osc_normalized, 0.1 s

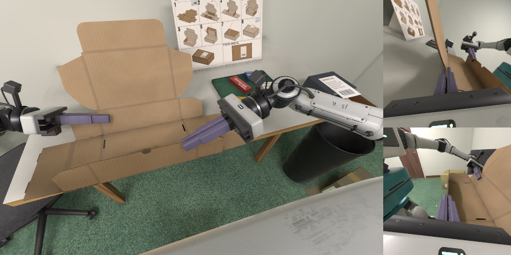R 350 -70 904, -10 94 -32, 97 3 -22, 3. L 518 138 879, -8 -98 -20, -84 -5 54, 2. Base. Head -16 52. Camera 142 -21 1240, 59 -17 -79, -27 -96 0

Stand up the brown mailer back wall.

[0.010, 0.005, -0.042, -0.013, 0.049, -0.004, 1.00, -0.025, 0.002, -0.026, -0.007, -0.128, -0.008, 1.00, 0.000, 0.000, 0.000, 0.000, 0.000]
